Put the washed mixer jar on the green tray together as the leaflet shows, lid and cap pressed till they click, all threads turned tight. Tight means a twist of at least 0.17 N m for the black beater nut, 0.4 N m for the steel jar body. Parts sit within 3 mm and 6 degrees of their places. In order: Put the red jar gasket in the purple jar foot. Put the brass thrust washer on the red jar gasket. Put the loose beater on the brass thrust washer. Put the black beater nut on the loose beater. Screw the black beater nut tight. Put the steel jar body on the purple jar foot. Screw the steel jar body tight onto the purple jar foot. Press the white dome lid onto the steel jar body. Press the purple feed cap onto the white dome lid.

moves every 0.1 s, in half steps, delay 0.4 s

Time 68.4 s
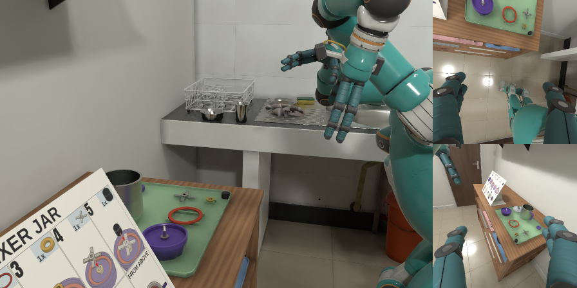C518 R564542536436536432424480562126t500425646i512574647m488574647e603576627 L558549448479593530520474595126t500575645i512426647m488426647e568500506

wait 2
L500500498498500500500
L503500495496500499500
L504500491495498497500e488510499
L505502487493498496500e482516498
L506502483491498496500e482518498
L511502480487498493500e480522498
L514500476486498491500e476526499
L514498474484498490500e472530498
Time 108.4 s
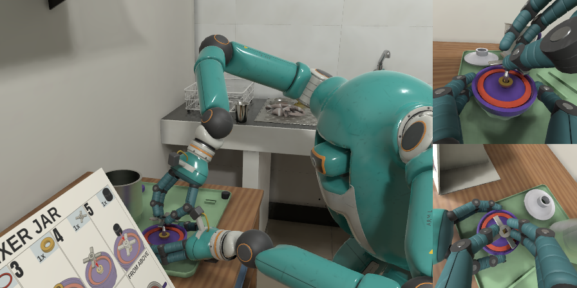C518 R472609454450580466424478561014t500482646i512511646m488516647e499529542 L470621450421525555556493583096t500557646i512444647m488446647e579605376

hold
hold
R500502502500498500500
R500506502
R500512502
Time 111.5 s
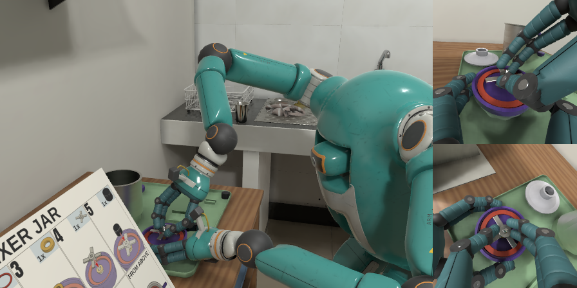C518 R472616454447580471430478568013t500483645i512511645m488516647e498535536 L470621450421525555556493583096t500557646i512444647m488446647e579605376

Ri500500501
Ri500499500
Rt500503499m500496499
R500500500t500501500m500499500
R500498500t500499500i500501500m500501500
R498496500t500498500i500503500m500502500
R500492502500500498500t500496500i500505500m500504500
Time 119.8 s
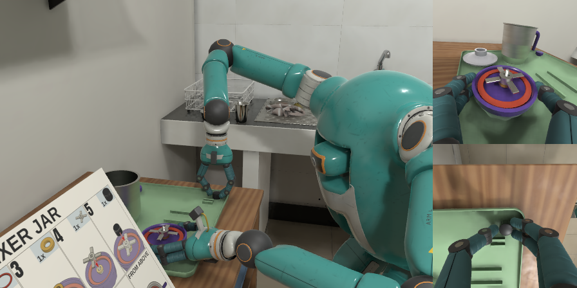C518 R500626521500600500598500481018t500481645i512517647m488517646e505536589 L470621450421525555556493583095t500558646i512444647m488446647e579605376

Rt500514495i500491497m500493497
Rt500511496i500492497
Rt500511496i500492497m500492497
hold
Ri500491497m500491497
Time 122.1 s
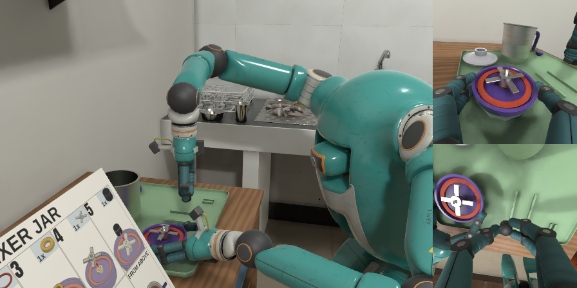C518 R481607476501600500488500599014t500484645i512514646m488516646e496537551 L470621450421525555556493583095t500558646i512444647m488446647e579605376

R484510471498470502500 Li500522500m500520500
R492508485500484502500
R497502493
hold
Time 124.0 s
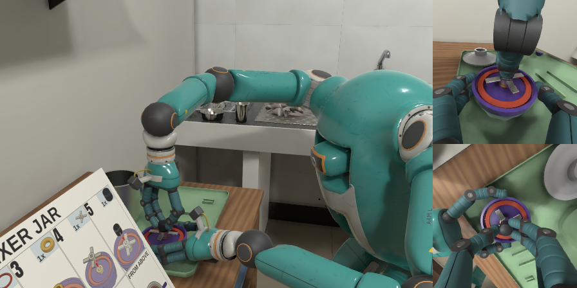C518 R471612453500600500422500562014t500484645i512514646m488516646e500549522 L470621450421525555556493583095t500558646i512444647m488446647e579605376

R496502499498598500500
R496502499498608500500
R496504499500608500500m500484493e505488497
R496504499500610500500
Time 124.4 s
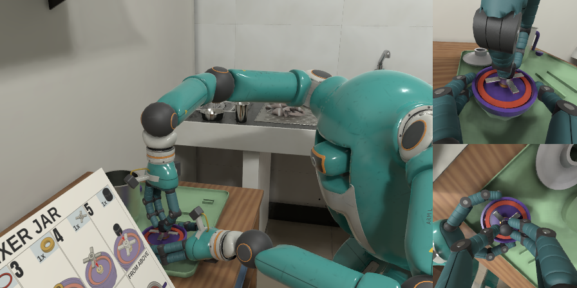C518 R471612453500600500440500580013t500484645i512513646m488515646e500549522 L470621450421525555556493583095t500558646i512444647m488446647e579605376

R496502501500610500500
R496502501498610498500
R496502501498608500500
R496502501500608500500
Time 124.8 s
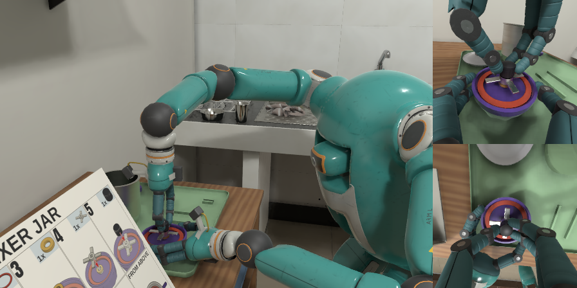C518 R471613453500600500525500597013t500485645i512513646m488515646e501546521 L470621450421525555556493583095t500558646i512444647m488446647e579605376

R496502501500610500500
R498502502500610500500
R498502502498610500500
R498502502498610500500
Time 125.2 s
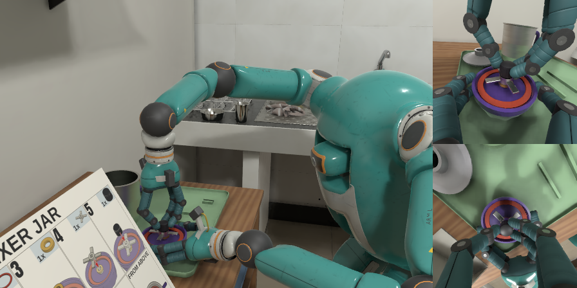C518 R471613453500600500583500556013t500485645i512513646m488516646e501545521 L470621450421525555556493583095t500558646i512444647m488446647e579605376

R498502502500610500500
R498502502500610500500e507482497
R498502502500608500500
R498502502500610500500
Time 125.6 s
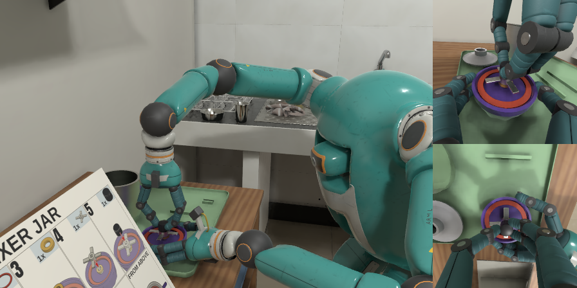C518 R471613454500600500595500467013t500485645i512514646m488516646e501543521 L470621450421525555556493583095t500558646i512444647m488446647e579605376

R498502500500606500500
R498502500500588500500
R498502500500564500500
R498502502500534500500
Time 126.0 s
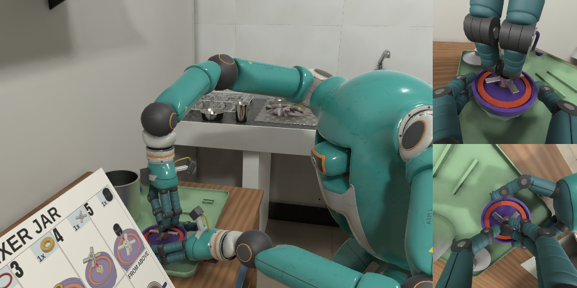C518 R471613454500600500550500413013t500485645i512514646m488516646e502540521 L470621450421525555556493583095t500558646i512444647m488446647e579605376

hold
R496502501500502500500
hold
Rt500514494i500488496m500487496
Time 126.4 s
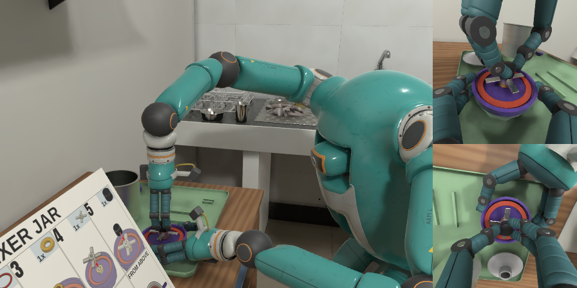C518 R471613454500600500493500400013t500485645i512514646m488516646e503538520 L470621450421525555556493583095t500558646i512444647m488446647e579605376

R496502501500496502500t500505498i500496499m500496499
R496502501500492502500t500499500i500501500m500501500
R496502501500488500500t500498500i500502500m500502500
R496502501500478500500t500497500i500503500m500503500
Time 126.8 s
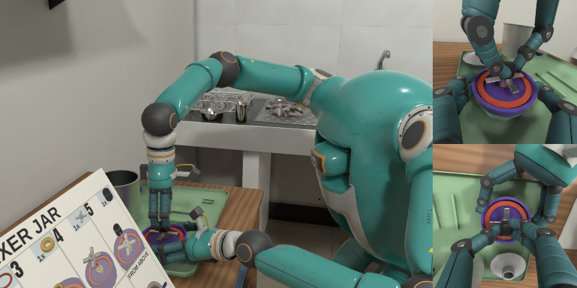C518 R471613454500600500491500400013t500485645i512514646m488516646e503538520 L470621450421525555556493583095t500558646i512444647m488446647e579605376

R496502501500442500500m500503500
R496502499500406500500t500498500i500502500
R496502499500390500500t500499500m500500499
R498500500500388502500i500500499m500499500
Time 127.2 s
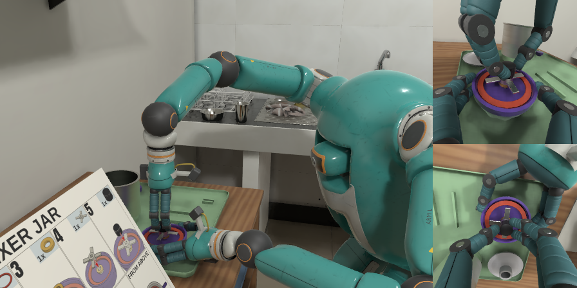C518 R471613454500600500498500400017t500482645i512516647m488517646e503538520 L470621450421525555556493583095t500558646i512444647m488446647e579605376

R498500500500388502500m500499500
R500502498502390500500
R501502496502388500500
R500502498500388500500i500499500
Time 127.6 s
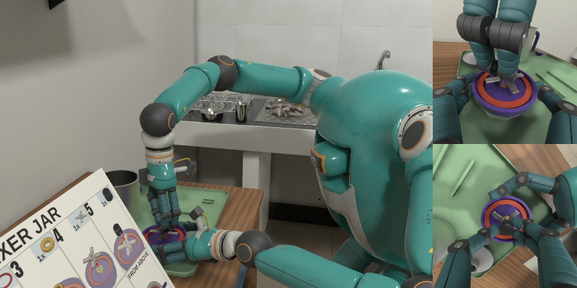C518 R470613454500600500563500422022t500480645i512519647m488519646e502541521 L470621450421525555556493583095t500558646i512444647m488446647e579605376

R500500498500388500500i500501500
R500500498500388502500
R500500498500388502500m500501500
R500500500500388500500t500499500
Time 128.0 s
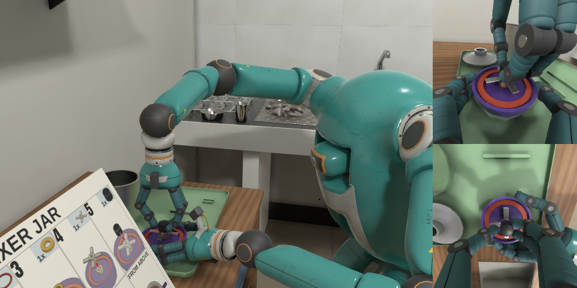C518 R471613454500600500600500494022t500480645i512519646m488519646e501544521 L470621450421525555556493583095t500558646i512444647m488446647e579605376

R502500498500390500500
R502502498500388500500
R502500500500390500500t500499500
R502500500500388500500
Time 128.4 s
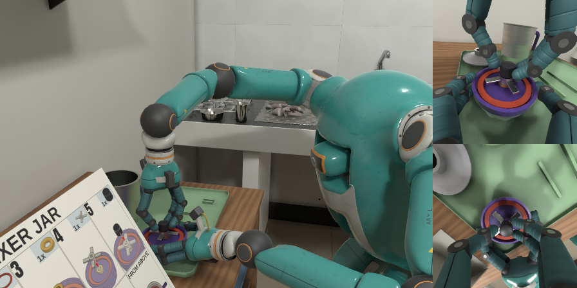C518 R471613453500600500571500571022t500480645i512520646m488519646e501546521 L470621450421525555556493583095t500558646i512444647m488446647e579605376

R502500500500388502500e498498500
R502502500500390502500
R502500502500390500500
R502500502500388500500
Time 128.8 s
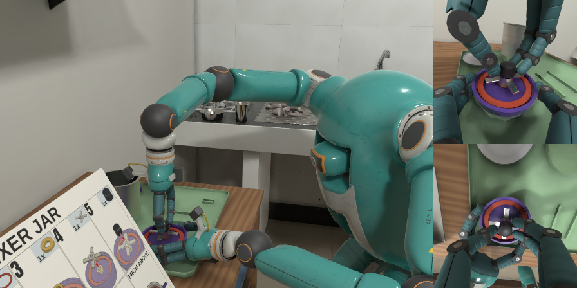C518 R471613453500600500494500600024t500479645i512520646m488520646e500548522 L470621450421525555556493583095t500558646i512444647m488446647e579605376

R500500502500388500500
R500500502502388500500
R500500502500390500500
R500500502500390500500
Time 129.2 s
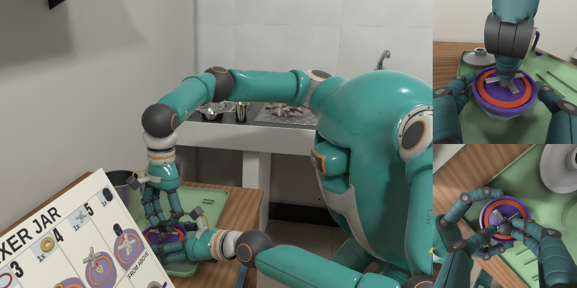C518 R472613453500600500422500562024t500479645i512520646m488520646e500549523 L470621450421525555556493583095t500558646i512444647m488446647e579605376

R498502502500388502500
R498500500500392500500
R498500502500410500500
R500502502500436500500
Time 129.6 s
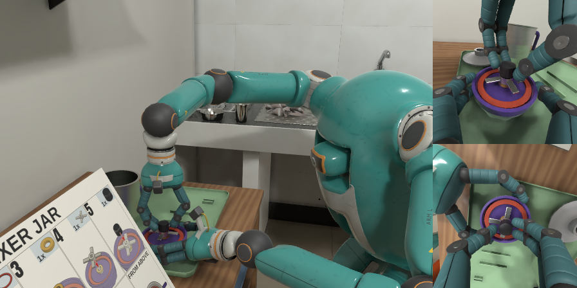C518 R471613454500600500401500483024t500479645i512520646m488520646e499550523 L470621450421525555556493583095t500558646i512444647m488446647e579605376

R500502500500468500500
R500500500500490500500
hold
hold
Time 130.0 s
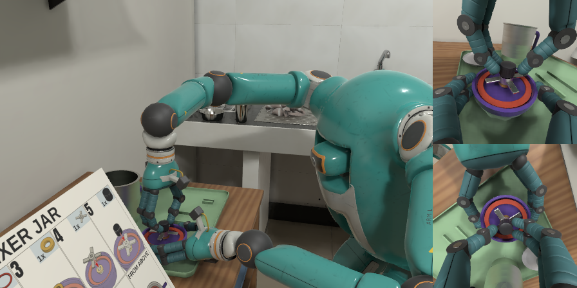C518 R471613454500600500438500422024t500479645i512520646m488520646e499552524 L470621450421525555556493583095t500558646i512444647m488446647e579605376

R500500500500504500500t500503500i500497500m500497500
R500500500500508500500t500504500i500496500m500496500
R500500500500510500500
R500500500500510500500t500504500i500501500m500496500
R500500500500512500500t500504500m500496500
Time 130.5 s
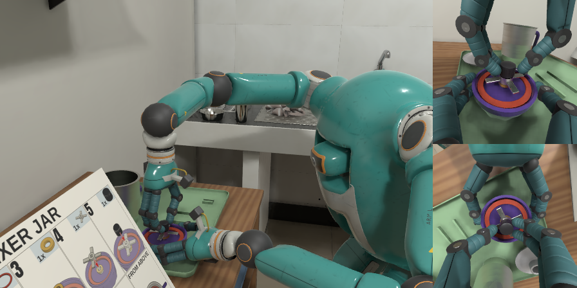C518 R471613454500600500445500416024t500479645i512520646m488520646e499552524 L470621450421525555556493583095t500558646i512444647m488446647e579605376

R500500500500514500500t500499500m500496500
R500500500500522500500t500503499i500496499m500498499
R500500498500538500500t500511495i500490497m500492497
R502502498500570500500t500515494i500488496m500491496
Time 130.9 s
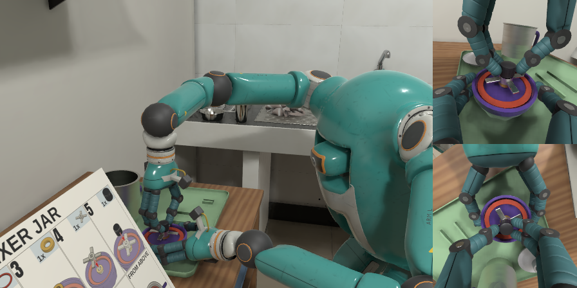C518 R471613454500600500440500420018t500482645i512519647m488516646e499552524 L470621450421525555556493583095t500558646i512444647m488446647e579605376

R502502498500600500500
R501500496500614500500m500492497e505488497
R501500496500616498500t500514494i500489497
R499500496498618500500t500516493i500488496m500491496
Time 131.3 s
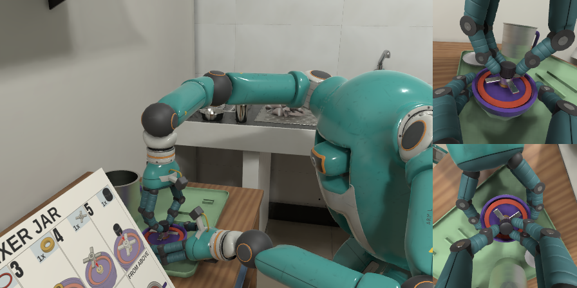C518 R471613454500600500421500438014t500484645i512518646m488513646e499551524 L470621450421525555556493583095t500558646i512444647m488446647e579605376

R499500496500618500500t500518492i500486496m500489496
R497500495500616500500t500520491i500485495m500488495
R497500495500618500500
R494500497500618500500i500485494
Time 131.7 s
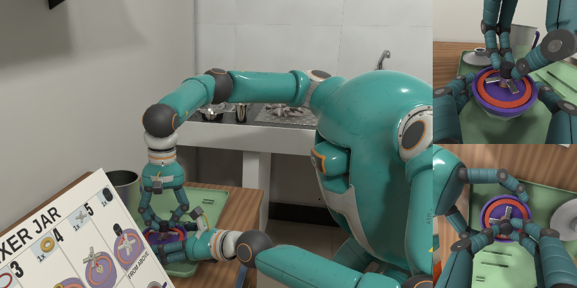C518 R472613454500600500400500507013t500485645i512517646m488512645e499550523 L470621450421525555556493583095t500558646i512444647m488446647e579605375

R494500499500618500500t500519491
R494500499500618500500e505486497
R492500501500618500500
R492500501500616500500
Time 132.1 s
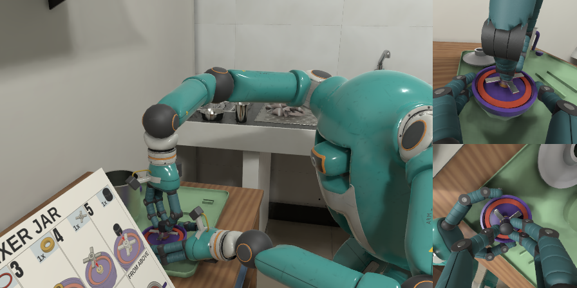C518 R472613453500600500442500582012t500485645i512517646m488512645e500549522 L470621450421525555556493583095t500558646i512444647m488446647e579605375

R493500503500618500500
R493500503500618500500
R493500505500618500500
R495500505500616500500
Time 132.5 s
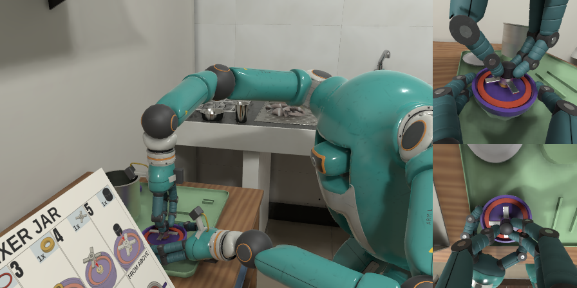C518 R472613453500600500526500596012t500485645i512517646m488512645e501547521 L470621450421525555556493583095t500558646i512444647m488446647e579605376

R495500505500616500500
R497500506500618500500
R497500506500618500500
R499500506500618500500
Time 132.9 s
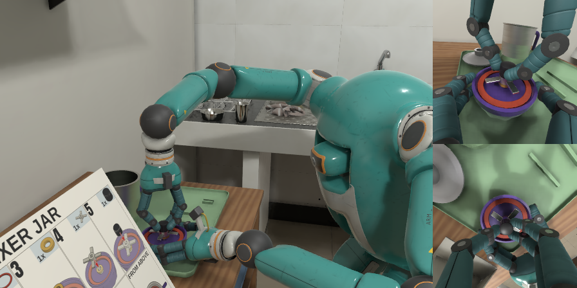C518 R471613453500600500592500540012t500485645i512517646m488512645e501545521 L470621450421525555556493583095t500558646i512444647m488446647e579605376

R501500504500618500500
R501500504500618498500e507480495
R502498502500612498500
R502498502500592500500
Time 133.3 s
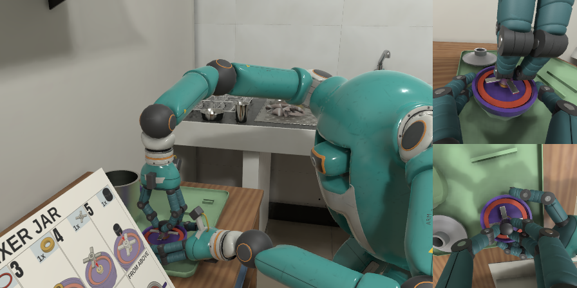C518 R470614453500600500584500445012t500485645i512517646m488512645e501543521 L470621450421525555556493583095t500558646i512444647m488446647e579605376

R502498500500564500500
R502498500500534500500
R500498500500512500500
hold
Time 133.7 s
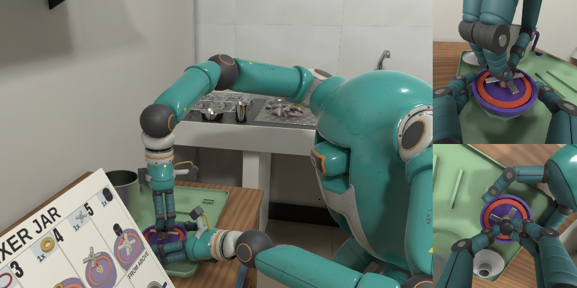C518 R470614454500600500523500403012t500485645i512517646m488512645e503540520 L470621450421525556556493583095t500558646i512444647m488446647e579605376

hold
hold
hold
hold
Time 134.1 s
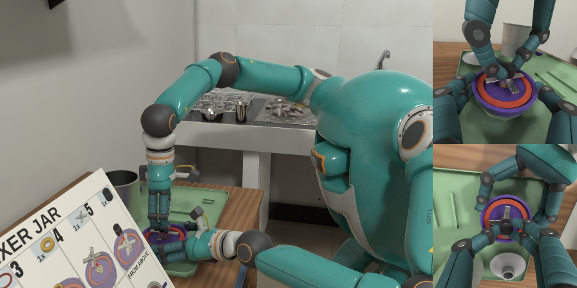C518 R471614454500600500492500400012t500485645i512517646m488512645e503539520 L470621450421525556556493583095t500558646i512444647m488446647e579605375

hold
R500498500500498500500t500510496i500492497m500494498
R500498500500494500500t500499500i500499500m500499500
R500498500500488500500t500498500i500501500m500501500
R500498500500476500500t500498500i500503500m500503500
R500500500500442500500t500498500
R498500498500408500500m500503500
R498500498500394500500i500501500
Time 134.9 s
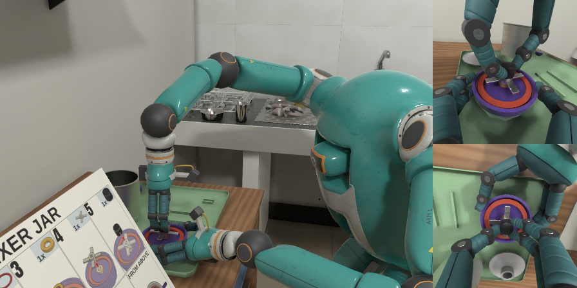C518 R471613454500600500495500400014t500485645i512518646m488513646e503539520 L470621450421525556556493583095t500558646i512444647m488446647e579605375

R500500498500390502500i500499500
R500502498502390502500i500498500
R500502498502388500500
R501500496500388500500 L500502498
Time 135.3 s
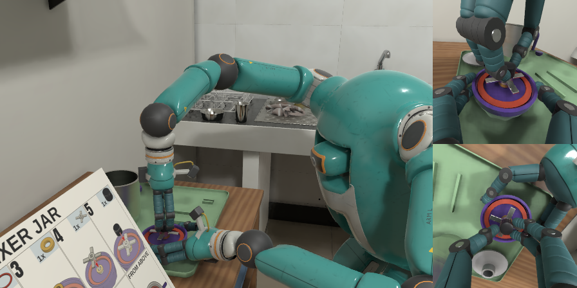C518 R470613454500600500536500407019t500482645i512521646m488516646e502540520 L470621450421525556556493583095t500558646i512444647m488446647e579605376

R500500498500390500500
R500500500500390502500 Lt500474500i500521500m500521501
R500500498500388502500
R500500498500388500500m500499499
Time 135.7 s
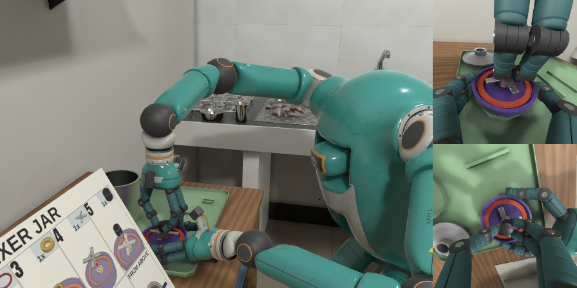C518 R471613453500600500593500464020t500481645i512520646m488517646e501543521 L470621450421525556556493583095t500558646i512444647m488446647e579605376

R502502498502388500500
R502500500500390502500
R502500500500390500500
R502500500500388500500m500499500
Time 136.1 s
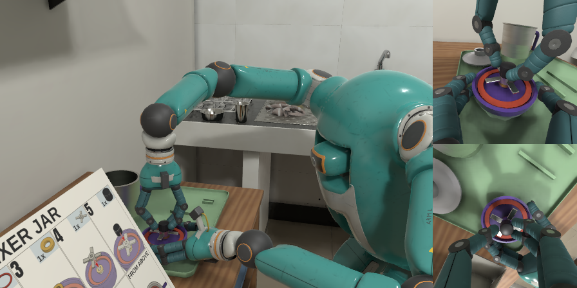C518 R471613453500600500589500545020t500481645i512519646m488517646e501545521 L470621450421525556556493583095t500558646i512444647m488446647e579605375

R502502500500388500500
R500500502500388502500
R502500502500388500500
R502500502500388500500
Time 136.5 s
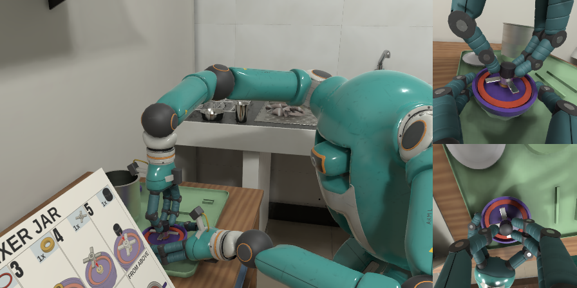C518 R471613453500600500526500597020t500481645i512519646m488517645e500547522 L470621450421526555556493583095t500558646i512444647m488446647e579605375

R500502502500390500500
R500500502500390502500t500500499e498498502
R500500502500388502500
R500500502502388500500
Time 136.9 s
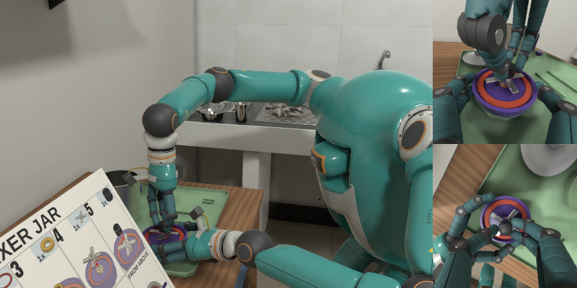C518 R472613453500600500444500583020t500481645i512519646m488516645e500549523 L470621450421526555556493583095t500558646i512444647m488446647e579605375

R498502502502388500500
R498500500500388500500
R498500502500394500500
R498500502500412500500m500502500
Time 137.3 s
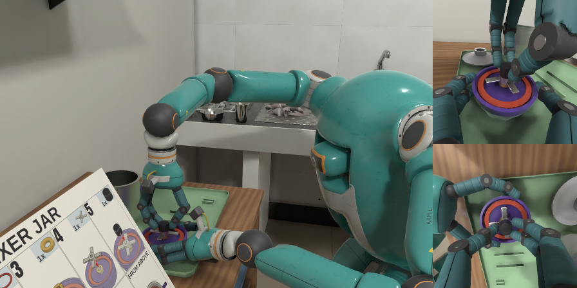C518 R472613454500600500401500514020t500481645i512519646m488516645e499550524 L470621450421526555556493583095t500558646i512444647m488446647e579605375

R500500502500438500500
R500500500500466500500
hold
hold
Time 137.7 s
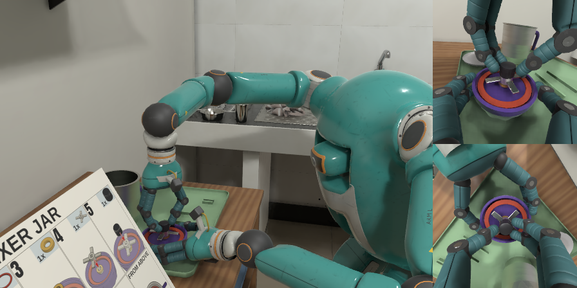C518 R471613454500600500423500436020t500481644i512519646m488516645e499551524 L470621450421526555556493583095t500558646i512444647m488446647e579605375

hold
hold
R500502500
hold
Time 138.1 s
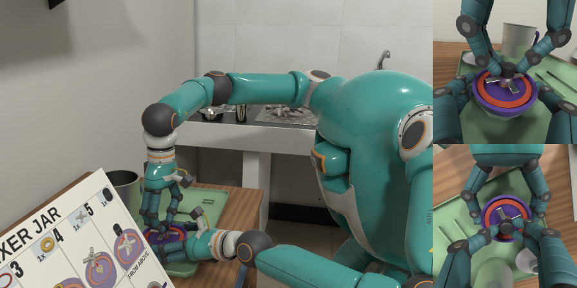C518 R471613454500600500445500416021t500481644i512520646m488518645e499552524 L470621450421526555556493583095t500558646i512444647m488446647e579605375

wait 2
R498502500500504500500t500502501i500495500m500498501
R500502500500508500500
R500500500500510500500t500502501i500501500m500497501
R500500500500510500500t500504501m500496501
R500500500500510500500t500499500m500496500
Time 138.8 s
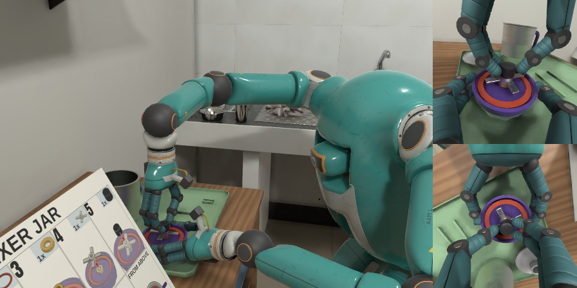C518 R471613454500600500445500417021t500481644i512519646m488518645e499552524 L470621450421526555556493583095t500558646i512444647m488446647e579605375

R500500500500514500500t500501500i500499500m500499500
R500500500500524500500t500508496i500493498m500494497
R500500498500538500500t500516493i500487496m500489495
R500502498500568500500
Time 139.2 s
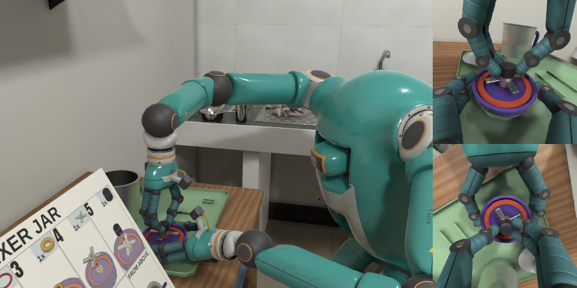C518 R471613454500600500439500420018t500483646i512519647m488516647e499552524 L470621450421526555556493583095t500558646i512444647m488446647e579605375

R502500498500598500500
R503500496500614500500i500488496
R501502496498618498500t500516493m500490496e503488496
R499500496498618500500t500517493i500487495m500489496
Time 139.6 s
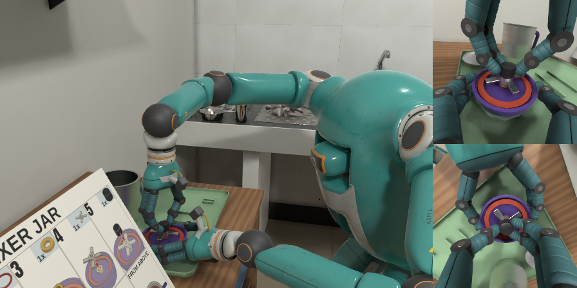C518 R471613454500600500426500433014t500484645i512518646m488513646e499552524 L470621450421526555556493583095t500558646i512444647m488446647e579605375

R499500496500616500500t500519491i500485494m500488495
R499500496500618500500t500520491i500484494m500487495
R496500497500618500500
R494500497500618500500
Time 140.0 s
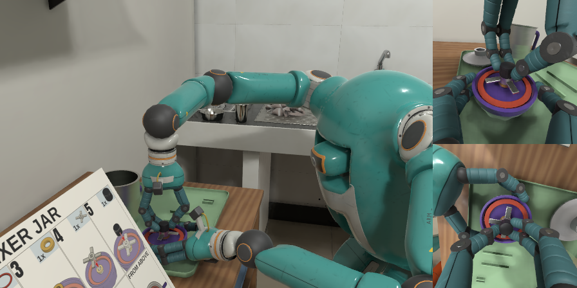C518 R472614454500600500400500508013t500484645i512517646m488512646e499550523 L470621450421526555556493583095t500558646i512444647m488446647e579604375

R494500497500618500500
R494500499498618500500
R494500499498618500500
R494500501500616500500
